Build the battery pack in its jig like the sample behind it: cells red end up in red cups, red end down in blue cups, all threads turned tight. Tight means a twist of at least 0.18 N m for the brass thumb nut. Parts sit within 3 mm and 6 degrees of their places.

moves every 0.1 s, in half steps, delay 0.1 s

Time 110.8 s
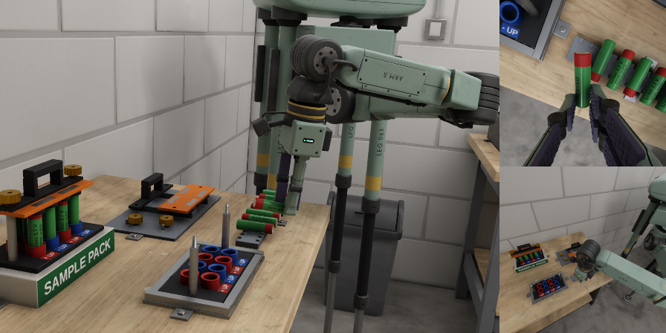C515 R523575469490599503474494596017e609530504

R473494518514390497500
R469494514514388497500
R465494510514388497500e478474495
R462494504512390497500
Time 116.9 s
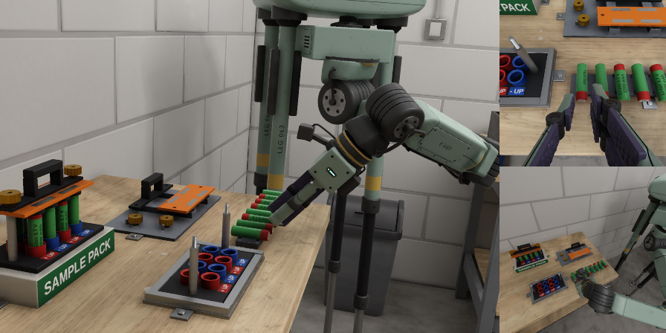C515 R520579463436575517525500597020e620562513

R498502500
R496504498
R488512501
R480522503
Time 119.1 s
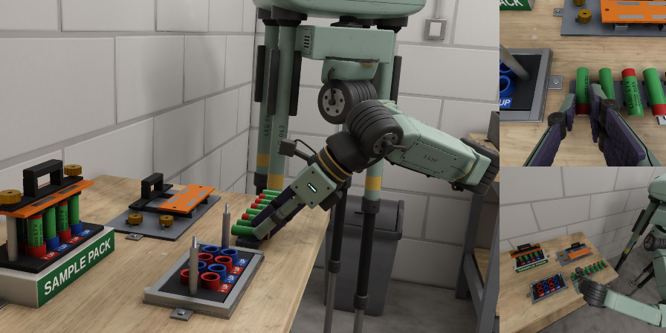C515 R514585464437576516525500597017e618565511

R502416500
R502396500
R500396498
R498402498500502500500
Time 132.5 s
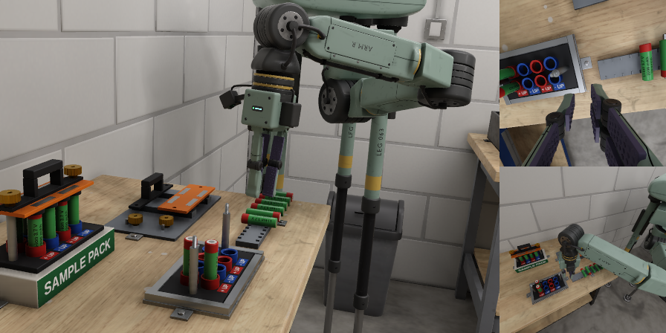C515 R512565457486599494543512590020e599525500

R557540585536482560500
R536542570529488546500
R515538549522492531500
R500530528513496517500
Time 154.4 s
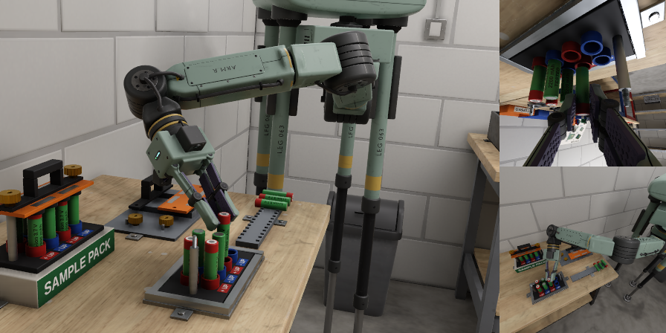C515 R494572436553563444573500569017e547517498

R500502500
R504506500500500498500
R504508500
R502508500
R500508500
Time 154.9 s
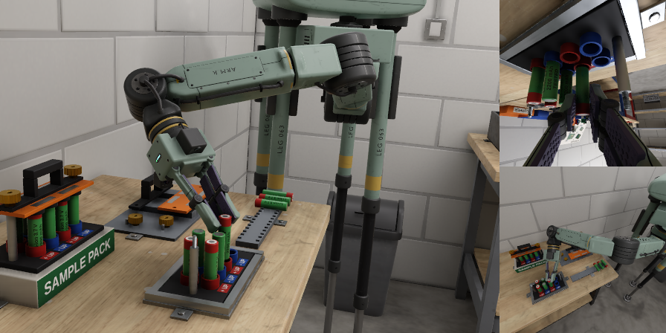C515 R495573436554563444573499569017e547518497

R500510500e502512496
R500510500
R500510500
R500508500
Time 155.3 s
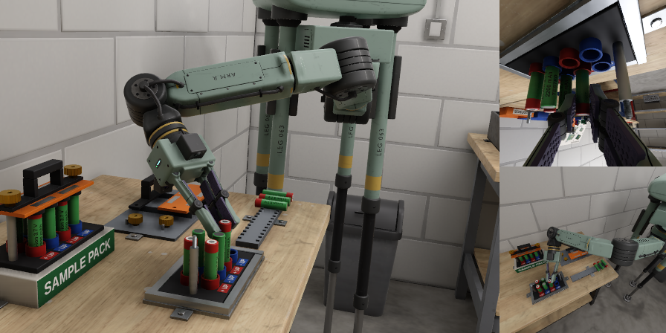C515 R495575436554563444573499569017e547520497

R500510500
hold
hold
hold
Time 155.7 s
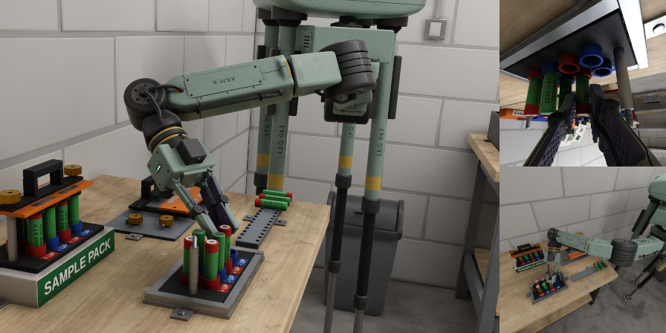C515 R495576436554563444573499569017e547521497

R500502500500500500510
R500502500500500500503
R500492500
R500474500
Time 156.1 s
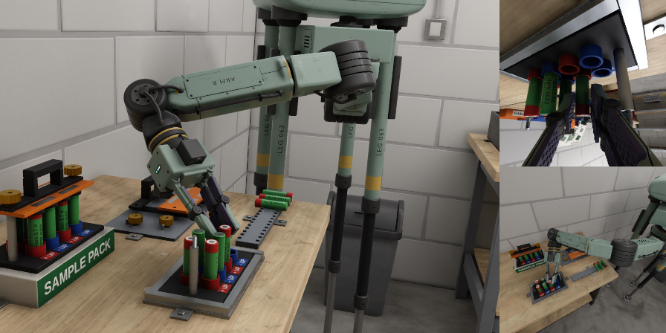C515 R495577436554563444573499569020e547521497

R502452504502500502500
R507436512504498506500
R514438527507496514500
R525466551513492523500
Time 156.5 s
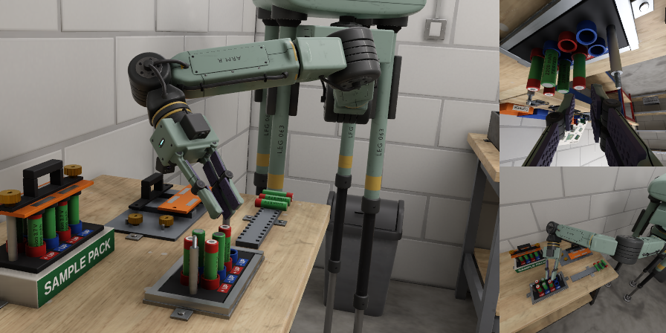C515 R496565438552566446572500569020e549515498

R540492572522488535500
R551504593529484544500
R561510611533482552500
R563514617533480554500e657538509
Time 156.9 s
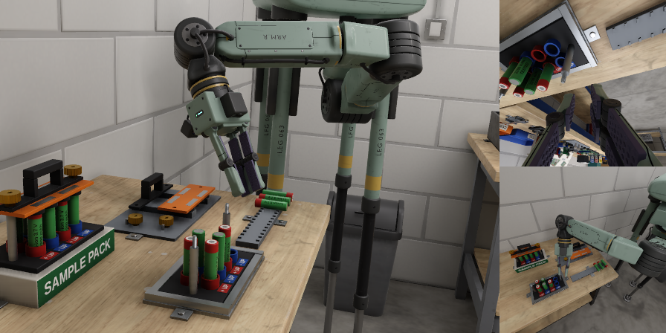C515 R505563455535586462565508576020e568511498

R565516620535480556500
R563516619537480556500
R563516619537480556500
R563516619537480558500
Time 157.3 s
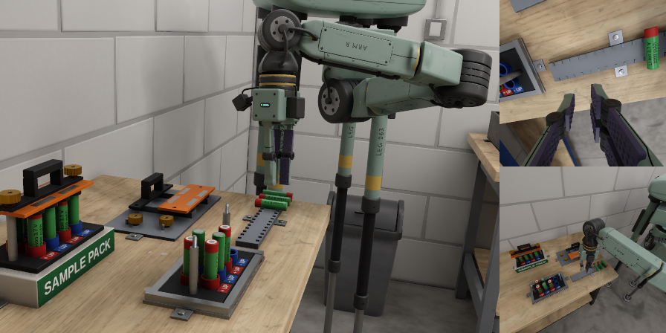C515 R519566480498599487549512586020e602522503

R563518619537480558500
R563520619537482556500
R550524607533484548500
R533528588526486541500
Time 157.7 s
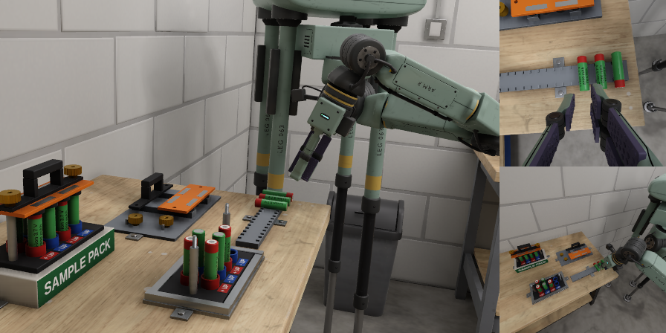C515 R532570506458590508532506595020e634548523

R516528567520490529500
R501528546513496519500
R493522522507498510500
R492516508
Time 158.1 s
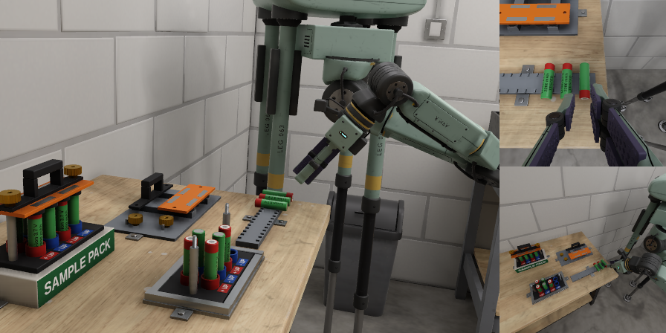C515 R535576518441579515525501597020e643570543

R494508502
hold
R500500500
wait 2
R498502500
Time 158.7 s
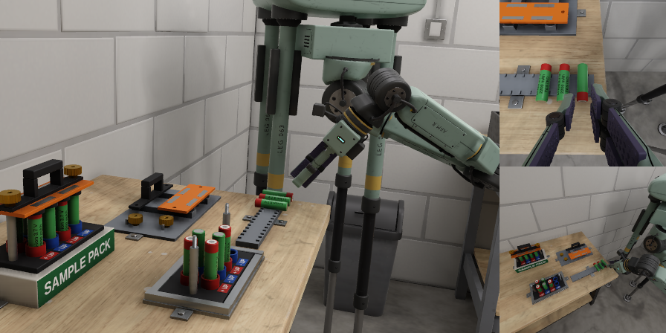C515 R534578519440579515525500597020e642572544

R496506500502500498500
R490516503
R484524505
R480526507
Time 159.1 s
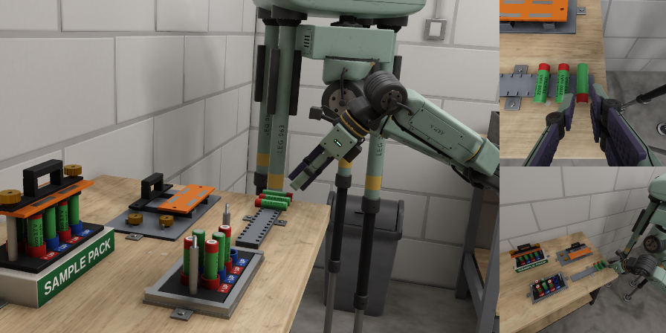C515 R532580519441579516525499597020e642572543

R480526505
R484520503
R490514503
hold
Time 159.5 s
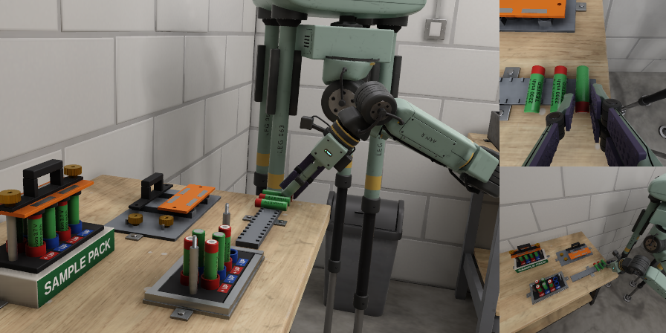C515 R528585520441579516525499597020e640575542

hold
hold
R500500500500502500492
hold
R500500500500500500500
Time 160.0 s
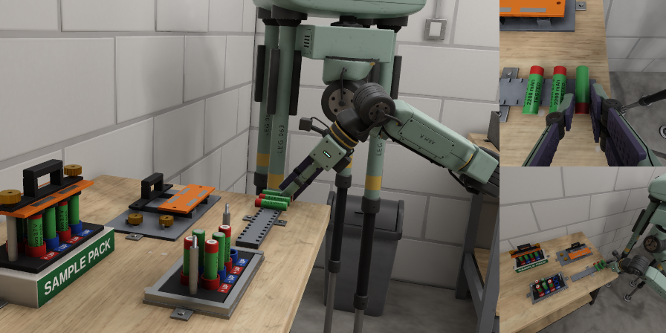C515 R528586520441579516525499597020e640575542

hold
hold
hold
R500500500500500500492
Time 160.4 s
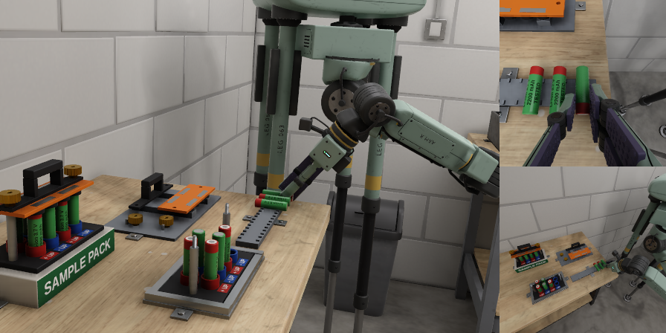C515 R528586520441579516525499597018e640575542

hold
R500492500
R500480500
R498460494498500498500
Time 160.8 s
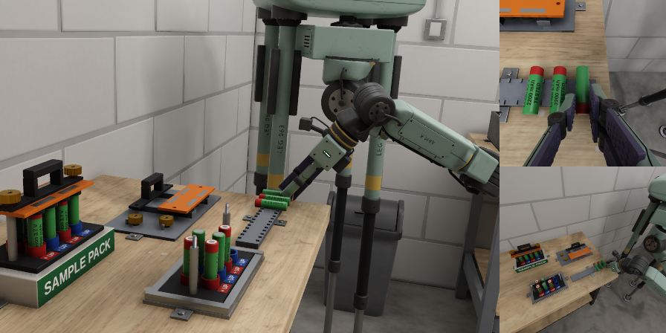C515 R528585520441579516525499597017e640575542

R493442482496502492500
R484438463491506484500
R472446439484510473500
R461454418478512463500
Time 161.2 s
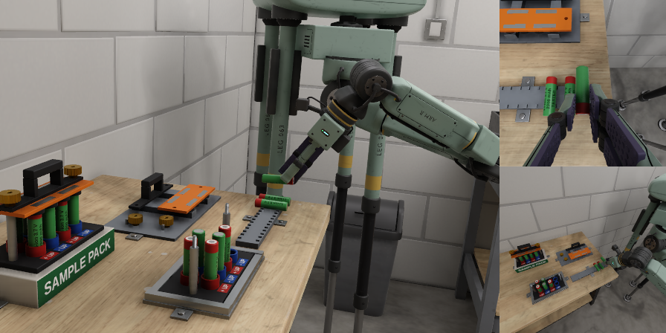C515 R527574516447583514527501596017e638562531

R450460399471514456500
R443462387467516450500
R441464383465518446500
R443464383463518444500e347388447
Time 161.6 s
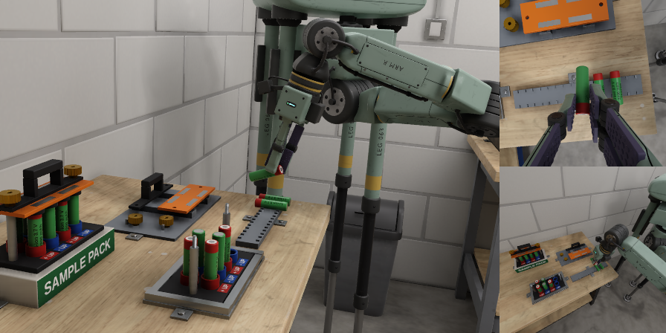C515 R517565496477597502540508592017e616532508

R443466381463518444500
R441470383463518446500
R441472381463518446500
R445474385465518446500
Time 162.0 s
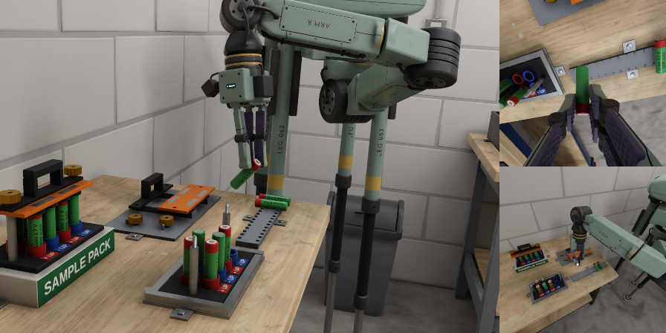C515 R504557470517596477556510583017e582512499

R447476387465518446500
R452482397467518450500
R463492416472516460500
R474514439480512471500
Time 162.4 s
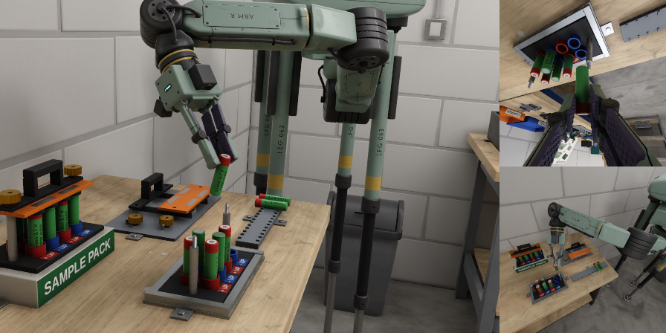C515 R492552447546575453568504573017e550507501

R486548461487506481500
R495574478493504488500
R501584490
R502572498
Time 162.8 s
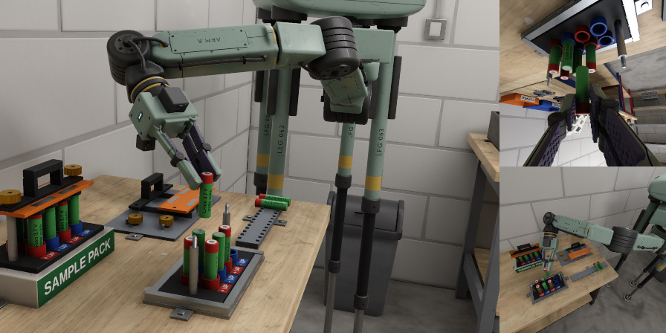C515 R487560438554561443572500569017e539513501

R502548500
R502528500
hold
hold
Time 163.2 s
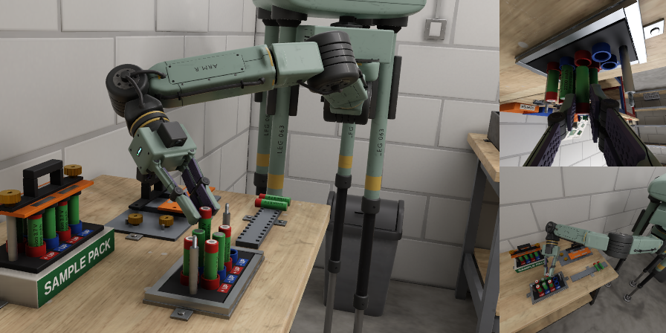C515 R487571438554561443573500569017e539518499

R500500500
hold
R500502500
R500506500
R500508500
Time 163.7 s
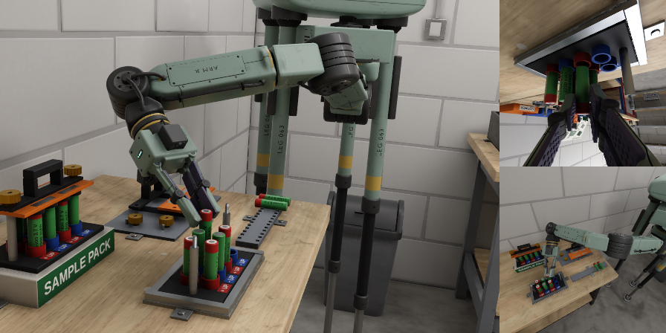C515 R488572438554561443573500569017e539518499

R500510500
R500510500
R500510500
R500508500
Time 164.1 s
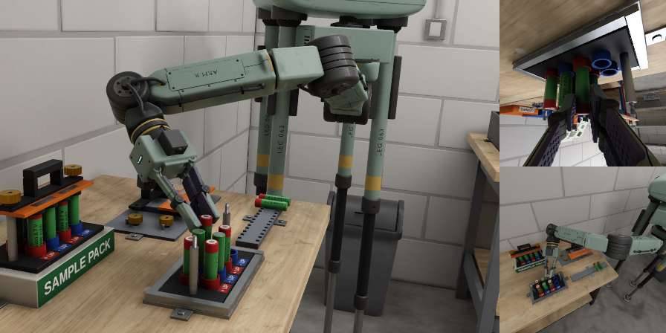C515 R488574438554561443573500569017e539519499

R500508500
R500510500
R500510500
R500508500
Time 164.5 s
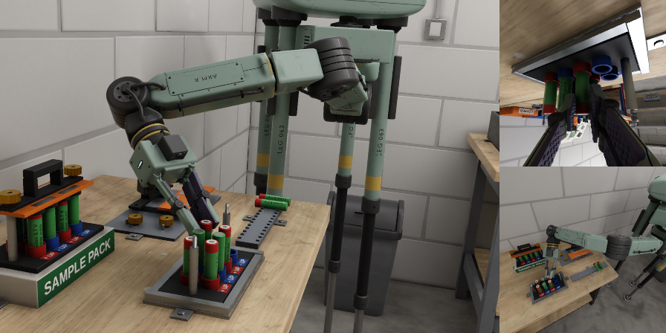C515 R488576437554561443573500569017e539520499

hold
hold
R500502500502500500510
R500502500502500500503
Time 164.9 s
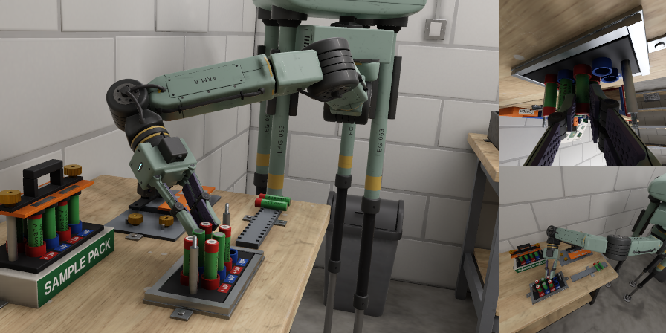C515 R488576438554561443573500569017e539521499

R500498500
R500484500
R500468500500500502500
R502450504500500504500
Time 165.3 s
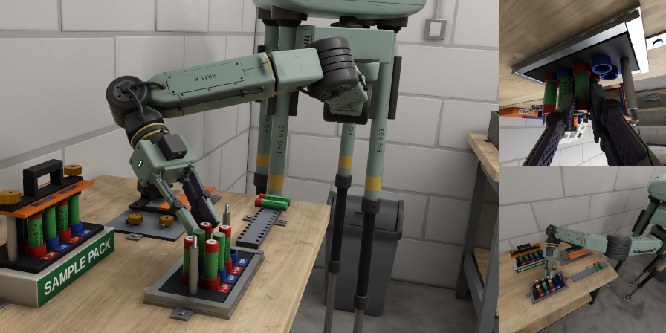C515 R488574438554562443573499569020e539520499

R509438512504498506500
R520448527511494515500
R532468540516492527500e572476492
R546494559522488539500
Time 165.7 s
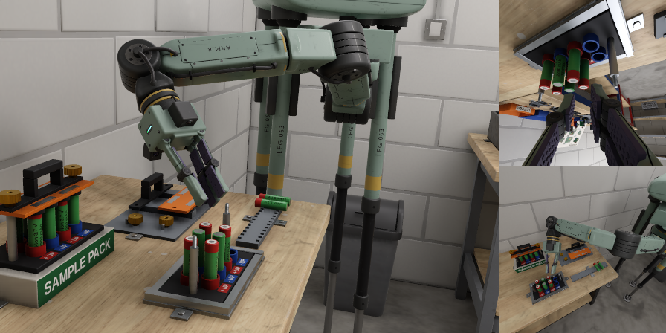C515 R491563442550569448571502570020e544513500

R559508579531484548500
R569514592535480556500
R572514596538478560500
R574516598540478560500
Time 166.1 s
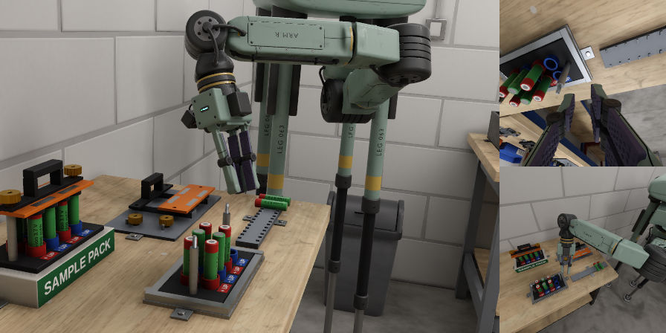C515 R504565459523592470560511580020e572512498

R574518600540480560500
R574518600540480562500e671610552
R574518600540480562500
R570520596540480560500
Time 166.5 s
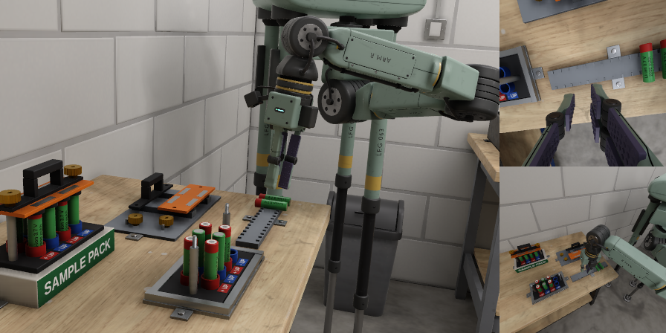C515 R520568481481598497542511590020e610528505

R559522589535482554500
R540526574529486544500
R523528559522490533500
R508528540515494521500
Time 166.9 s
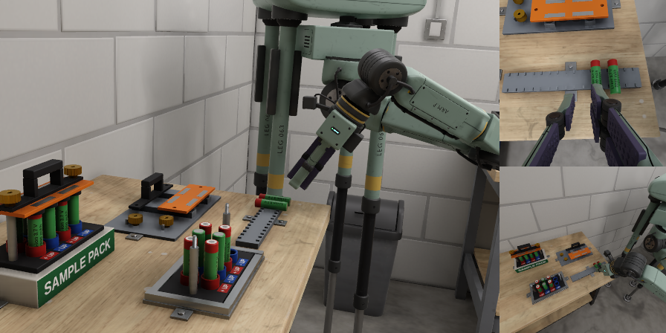C515 R531573498446583513528503596020e635557527

R497524522509496512500
R493516510
R494510504
hold
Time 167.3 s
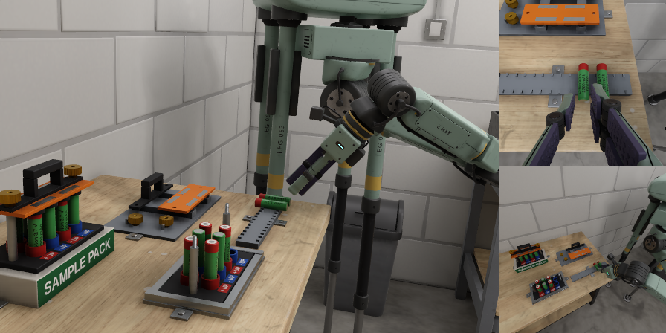C515 R530577503440578515525500597020e638568534

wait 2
R498502502
R496506502502502500500
R488516503
R482524505
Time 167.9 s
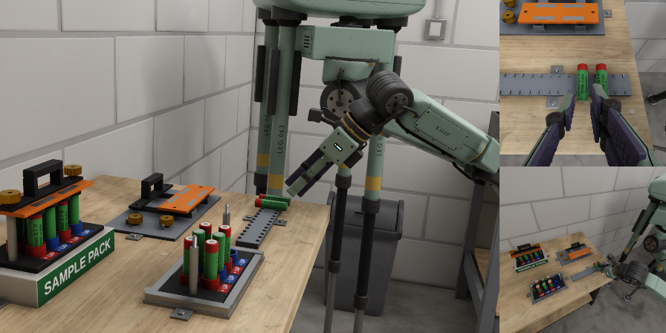C515 R530578503440578516526499597020e638568534

R478528507
R478530507
R482522505
R490512503
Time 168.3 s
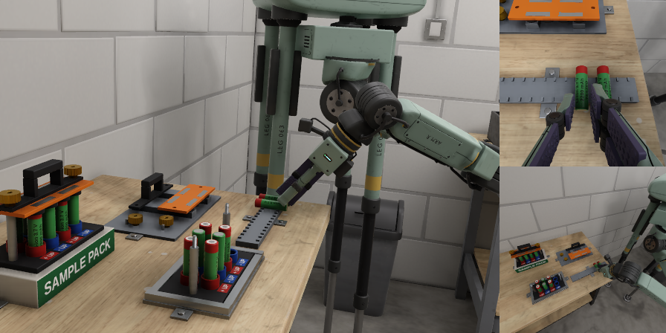C515 R525584504440578517526499597020e636571533

R496506500
hold
hold
hold
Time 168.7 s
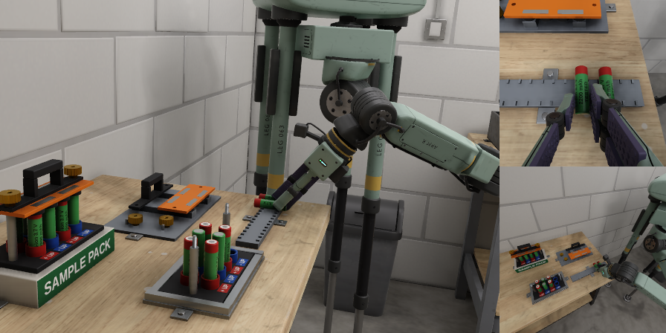C515 R524586505440578517526499597020e636572532

R500500500500500498492
hold
R500500500500500500500
hold
hold
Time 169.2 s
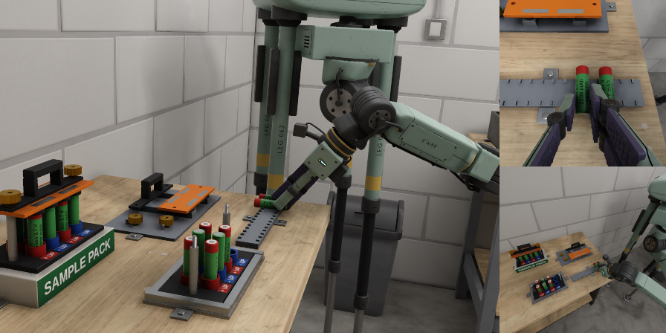C515 R524586505440579517526499597018e636571532

R500500502500500500492
R500492500
R500478500
R498458492496502496500
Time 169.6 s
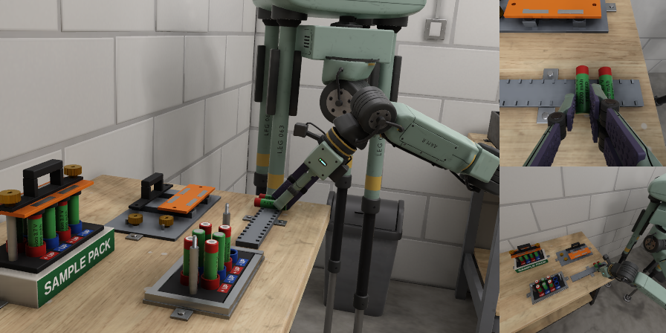C515 R524585505440578517526499597017e636571532

R493438478489508491500
R483430457479516479500
R472438434466524466500
R461448410453532455500
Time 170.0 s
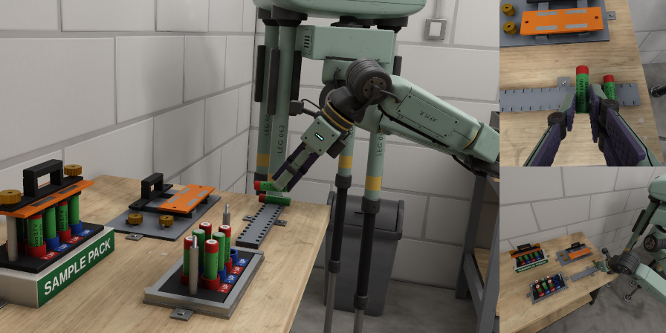C515 R522573500448585513532505595017e631557522

R454452395443540445500
R449452385436544440500
R449454385434546438500
R451458387434546440500
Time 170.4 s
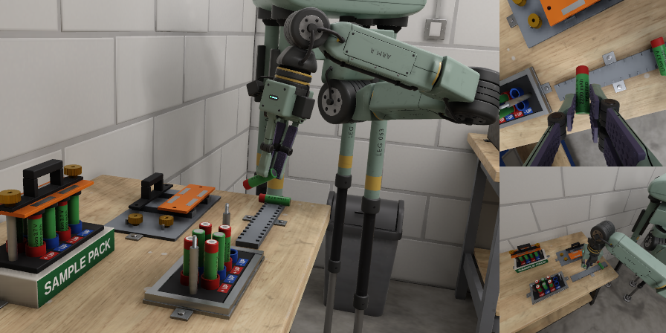C515 R513562478485598486563520575017e607526504

R451460389434546440500
R456468396438542441500
R465478410445538449500e430476494
R476504431458530462500e459516484
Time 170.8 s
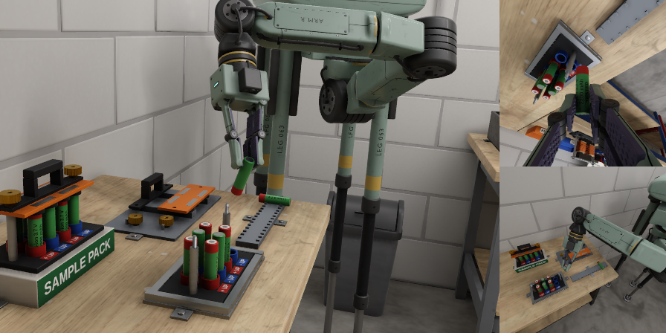C515 R502554455516581444590511541017e582507501

R487542455475518477500e477530483
R495570476487510489500e489530487
R500582492494504494500e495540484
R502572498e497536486
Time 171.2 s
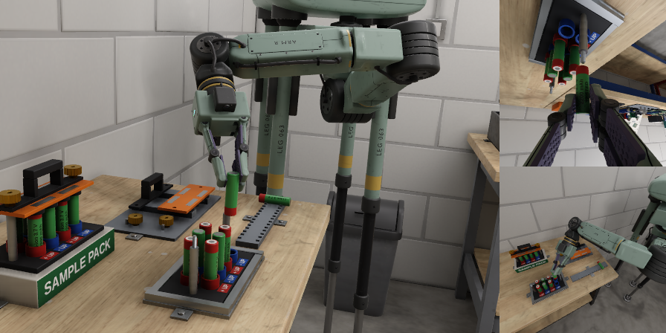C515 R498560444520563425597500526017e575512498

R502552500
R500530502
hold
hold
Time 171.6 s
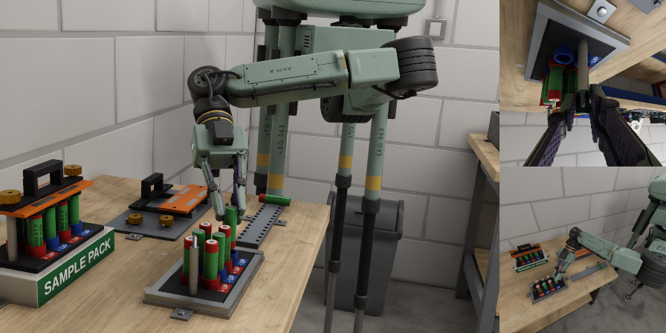C515 R498572444520562424597499525017e575517496

hold
R502502500500502500500
R502506498
R502510498500502498500
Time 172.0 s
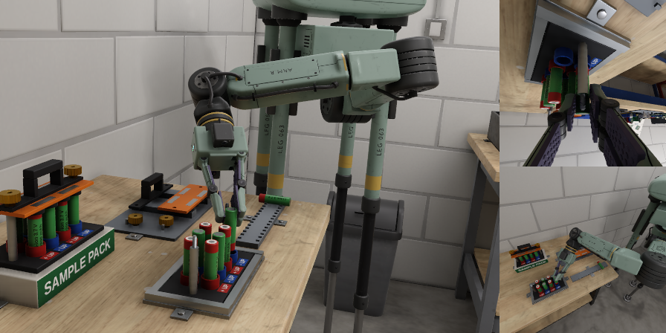C515 R499572444520562424597499525017e575517496

R502512498
R500512500
R500512500
R500512500
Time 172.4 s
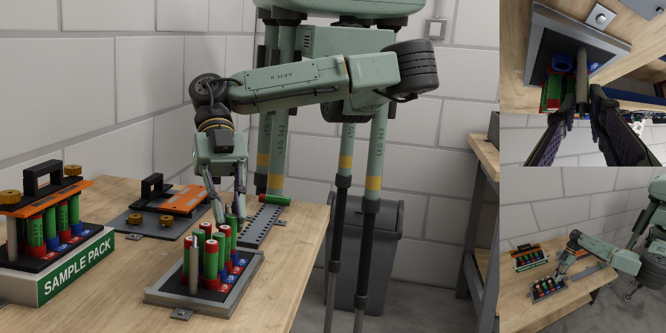C515 R499575444520562424597498524017e575518496

R500510502
R500508502
hold
R500502500502500500500
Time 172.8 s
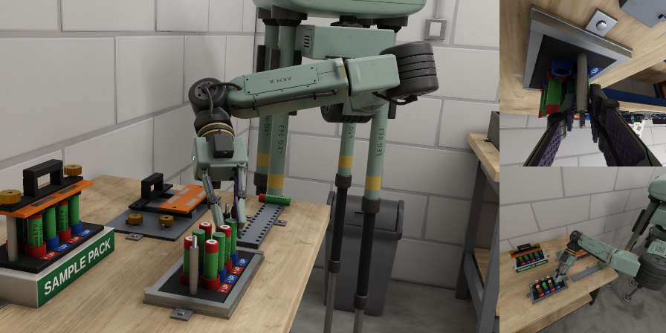C515 R499576444520562424597499524017e575519496

hold
hold
R500504500500500500510
R500502500500500500503
